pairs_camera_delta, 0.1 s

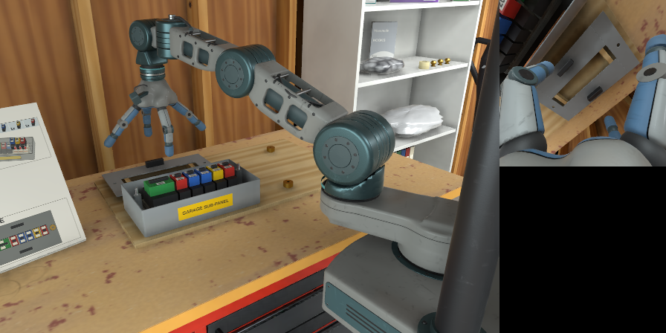R -236 -68 1089, -1 91 41, -52 -36 78, 136, tips 0 -77 158, 124 0 138, 0 77 158, -124 0 138. Base. Camera 476, -1 -92 -39

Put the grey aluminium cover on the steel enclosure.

position x=+0 y=+5 z=+1 grip=+1 thumb thumb_x=+0 thumb_y=+0 thumb_z=+0 index index_x=-1 index_y=+0 index_z=+1 middle middle_x=+0 middle_y=+0 middle_z=+0 ring ring_x=+0 ring_y=+0 ring_z=+0 | base forward=+0 left=+0 turn_left=+0.0
